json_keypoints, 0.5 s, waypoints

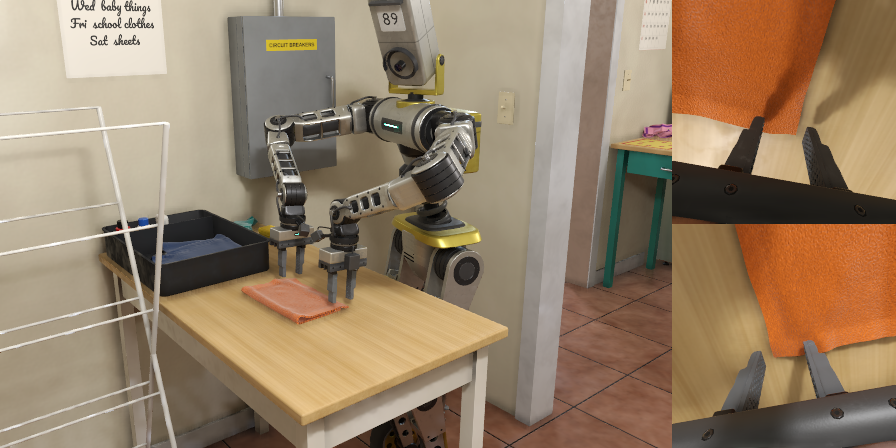R 406 -6 33, 8 2 -100, 96 26 8, 42. L 350 209 33, 8 2 -100, -97 -25 -8, 42. Base. Camera 901 1529 631, -36 -89 -28, -92 38 -1
{"right": {"points": [396.9, -8.9, 152.9, 376.2, -14.2, 30.8, 435.7, 1.8, 35.7]}, "left": {"points": [341.5, 205.9, 152.9, 320.6, 201.1, 30.9, 380.4, 216.6, 35.8]}, "base": [0.0, 0.0, 0.000]}

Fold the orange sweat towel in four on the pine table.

{"right": {"points": [398.6, -6.6, 134.6, 379.4, -12.4, 12.4, 438.8, 3.9, 17.9]}, "left": {"points": [340.0, 207.8, 134.9, 321.1, 202.7, 12.5, 380.7, 218.6, 18.4]}}
